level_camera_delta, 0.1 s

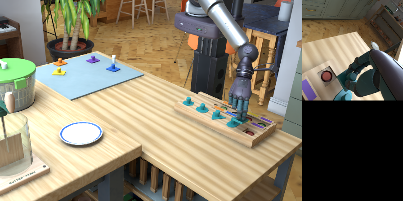R 365 651 1173, -1 100 -8, -31 -8 -95, 9, tips 15 33 124, 24 58 126, 6 57 126, -10 42 57, -22 42 51. Base. Camera 751, 2 46 89, 100 -4 0

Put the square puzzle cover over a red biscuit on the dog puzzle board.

R537521482499496500491t500508497i499496498m500496498r499501499l501499501 B500500500
